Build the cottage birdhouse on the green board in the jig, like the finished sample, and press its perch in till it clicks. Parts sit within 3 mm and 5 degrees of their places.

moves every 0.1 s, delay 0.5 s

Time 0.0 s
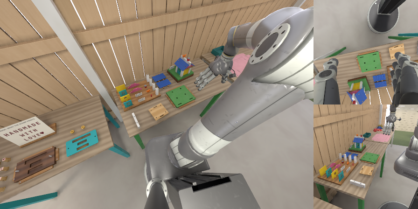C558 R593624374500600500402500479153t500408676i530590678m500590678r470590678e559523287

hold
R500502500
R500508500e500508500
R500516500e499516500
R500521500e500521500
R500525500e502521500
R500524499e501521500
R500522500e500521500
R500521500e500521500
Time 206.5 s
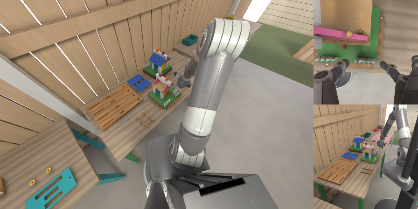C558 R552673403487598517570497571088t500441676i530624657m500552678r470624657e547534321

R500446501
R500452500
R500464500
R501478501
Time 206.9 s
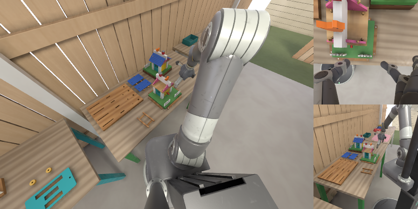C558 R552647403487598517570497571088t500443676i530624657m500554678r470625657e544527308

R501491501
hold
hold
R500500500
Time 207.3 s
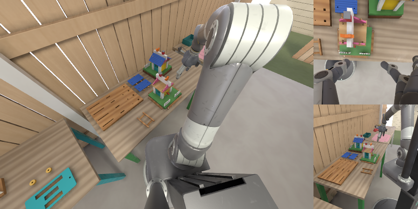C558 R552625403487598517570497571088t500443676i530624657m500554678r470625657e542524300

hold
B500500494
B500500483
B500500470
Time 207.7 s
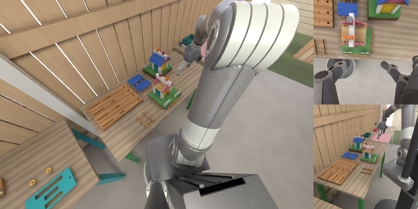C558 R552621403487598516570497571088t500443676i530624657m500554678r470625657e542523300

B500500459
R501500500 B500500449
R501500499500501500500 B500500441
B500500434
R501500500 B500500428
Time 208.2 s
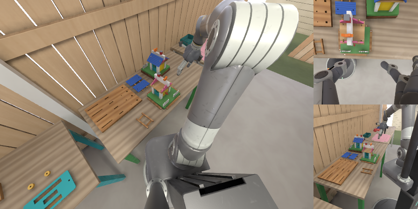C558 R552621403487598516570497571088t500443676i530624657m500554678r470625657e542523300

B500500425
R501500500 B500500424
B501500426
B501500428
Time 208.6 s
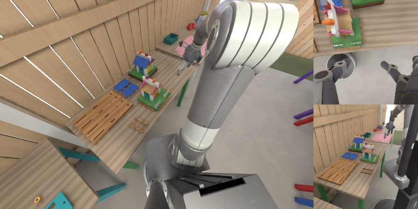C558 R552621403487598516571497571088t500443676i530624657m500554678r470625657e542523299

B500500433
B500500440
B500500448
R499500500 B500500458
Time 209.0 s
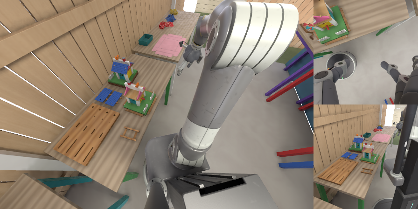C558 R552621403487598516571497571088t500443676i530624657m500554678r470625657e542523300

R498500500 B500500469
B500500481
B501500492
R499500500 B509500499
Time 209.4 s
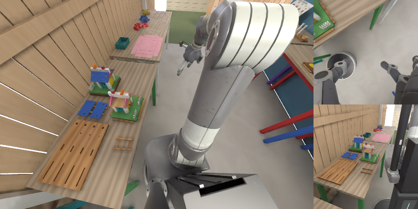C558 R552621403487598516571498571088t500443676i530624657m500554678r470625657e542523300

B523500501
B538500500
R499502504 B549500498
B554500498
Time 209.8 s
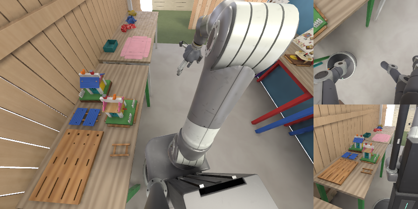C557 R552621403487598517571497571088t500443676i530624657m500554678r470625657e542523300

R500500500500499500500 B553500498
B547500499
B536500499
B522500499
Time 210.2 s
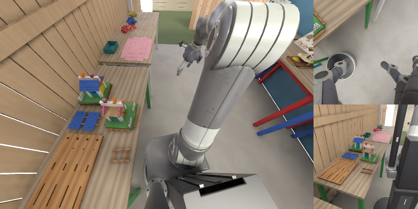C558 R552621403487598517571497571088t500443676i530624657m500554678r470625657e542523299

B507500501
B500500509
B499500520
B500500531
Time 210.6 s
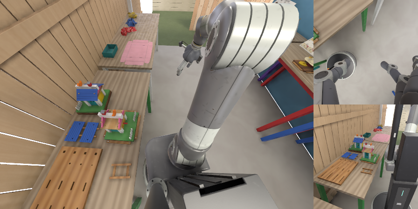C558 R552621403487598516570497571088t500443676i530624657m500554678r470625657e542523299

R498501502 B500500540
B500500548
R499499499 B500500556
B500500563
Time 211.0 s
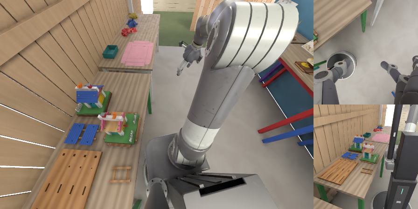C557 R552620403487598517570497571088t500443676i530624657m500554678r470625657e542523300

R499500500 B500500569
B500500573
B500500576
B499500578
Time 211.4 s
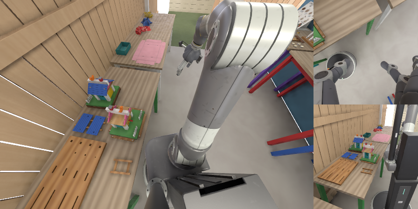C558 R552621403487598517570497571088t500443676i530624657m500554678r470625657e543523300

B499500578
B500500576
R500500500 B500500574
B500500571
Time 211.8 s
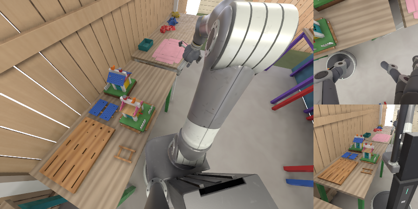C558 R551621403487598516570497571088t500443676i530624657m500554678r470625657e542523299

B500500565
B500500559
R501500500 B500500551
B500500542
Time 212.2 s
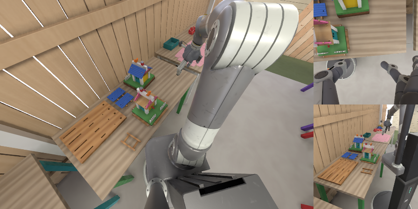C558 R551621403487598517570497571088t500443676i530624657m500554678r470625657e543523299

B500500533
R501500500 B500500523
B500500513
R502500500
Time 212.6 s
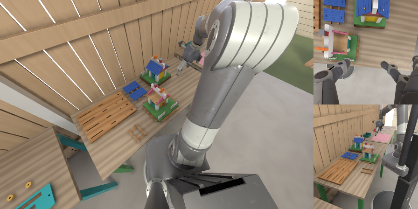C558 R551621403487598516570497571088t500443676i530624657m500554678r470625657e542523299

hold
hold
hold
hold
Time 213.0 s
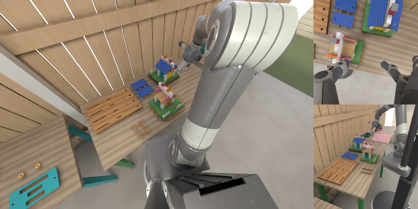C558 R552621403487598517570497571088t500443676i530624657m500554678r470625657e542523299

Rt500492501i500500501m500509501r500499501
Rt500471498i500498502m500529498r500498502
Rt500451490i500495503m500543492r500496502
Rt500447480i500494503m500552482r500495502
hold
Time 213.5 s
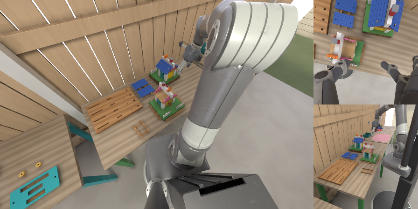C558 R552621403487598517570497571088t500443676i530624657m500554678r470625657e542523299

Rt500480487m500521489r500499500
Rt500491493m500507495
Rt500496497
Rt500499499m500501499
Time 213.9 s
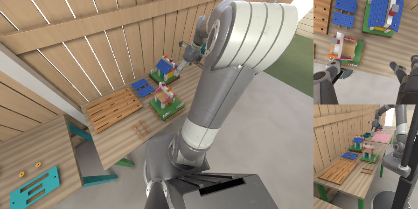C558 R552621403487598517570497571153t500401670i530619660m500598672r470620660e542523299

R500499500t500507506i500496502m500497502r500496502
R497495500t500512510i500487508m500488508r500487508
R492491501t500512510i500487508m500487508r500488508
R479497504499501499500t500512509i500489508m500490507r500489508
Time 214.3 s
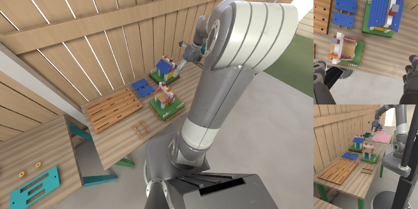C558 R552621403487598517570497571153t500383658i530618660m500618660r470619660e542523299

R466507507497502498500t500512508i500488508m500489507r500488508
R454519509497503497500t500506504i500489508m500488508r500487508
R449528509497504497500t500505503i500495503m500494504r500494504
R448534508497504497500t500504503i500495503m500496503r500495503
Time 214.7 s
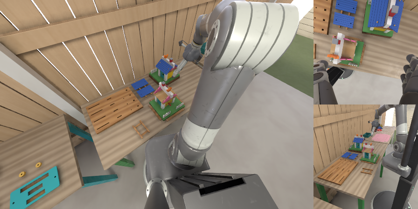C558 R550619403487598517570497571153t500391665i530608666m500609666r470609666e541523299

R449537509497503498500t500501501i500498501m500499500r500499500
R450539509497503498500t500510505i500493504m500493503r500494503
R452540508498503498500t500505502i500499500m500498501r500499500
R453542508498503498500t500512505i500495501m500495502r500495502
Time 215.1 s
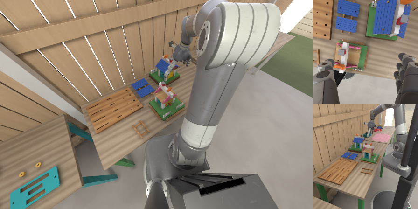C558 R535624406491599513573498569153t500400671i530597674m500598674r470597674e538524302

R454543508498502498500t500498499i500501499m500501500r500501500
R455544508498502498500
R457545507498503498500m500501500
R460547507499503498500
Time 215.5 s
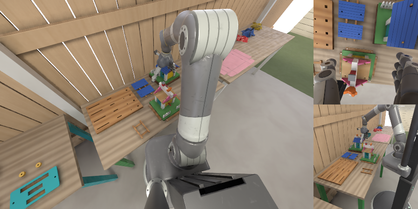C558 R510643410496600508577498564153t500407675i530592677m500593676r470593676e529531317

R463548507499502498500i500501500
R473545505499502499500
R483538503
R493525501501500500500
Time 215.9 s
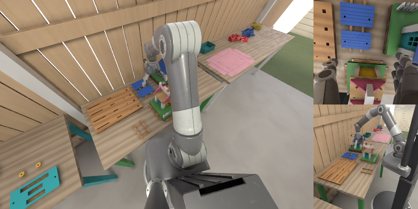C558 R490663413500600503579498561153t500406675i530593676m500594676r470594676e517543331

R499513501
R501507500
R501504500
R500502500
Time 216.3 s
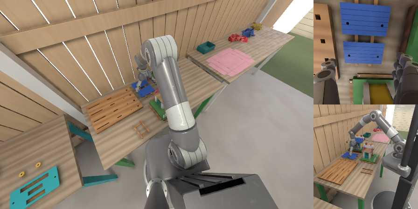C558 R477683415503600501581497559153t500404674i530594676m500593676r470594676e507556340

hold
hold
hold
R500504501
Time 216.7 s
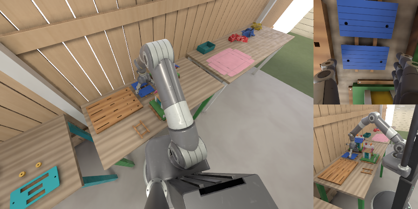C558 R477687415503600502581497559153t500404674i530594676m500593676r470594676e505558342

R499509501
R499515501
R500518500t500505502i500497502m500496502r500495502
R500515500t500506502i500496502r500494502
R500509500i500495501m500496501
R500503500t500502500i500495500m500494500r500494500
